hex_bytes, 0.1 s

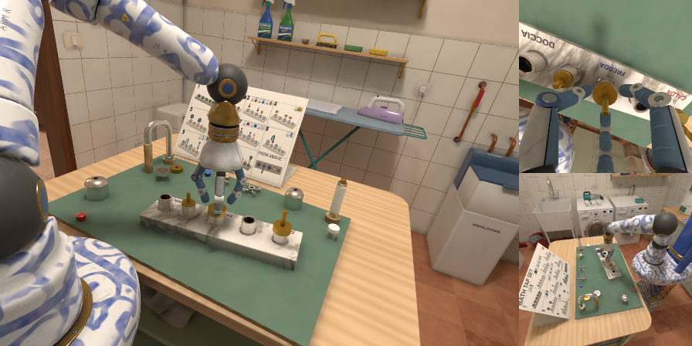R -47 345 539, 0 100 0, 92 0 -40, 47, tips 0 -31 147, 27 15 146, -27 15 147. Base. Camera 440, 6 44 90, 99 -13 0

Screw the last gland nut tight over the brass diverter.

82E7D670E802806771A5C8007D97FF8198228037E681B7FF800800800
